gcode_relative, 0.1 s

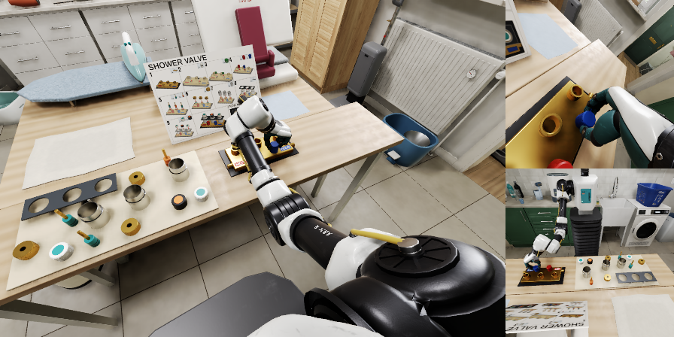R 541 -399 59, 0 1 -100, 4 -100 -1, 25, tips 15 26 124, 23 66 125, 6 66 125, -10 43 56, -22 42 51. Base. Camera 81 -41 630, 54 -32 -78, -48 -88 2

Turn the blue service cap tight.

G91 G1 X0.0 Y0.0 Z0.0 A-0.1 B0.0 C-9.6 S10.1
M100 (thumb) -0.2 1.9 -1.5
M100 (index) -0.2 -0.9 -0.5
